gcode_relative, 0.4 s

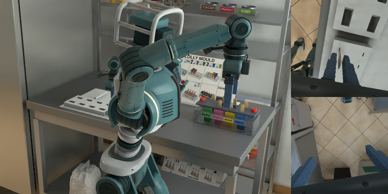R 387 -294 492, 0 0 -100, 0 100 0, 110. L -309 443 102, 0 1 -100, 17 99 1, 14. Base. Camera 520 -1452 930, -30 88 -36, 94 33 2

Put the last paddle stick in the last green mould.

T2 G91 G1 X0.0 Y0.0 Z0.0 A0.0 B0.0 C0.0 S0.1
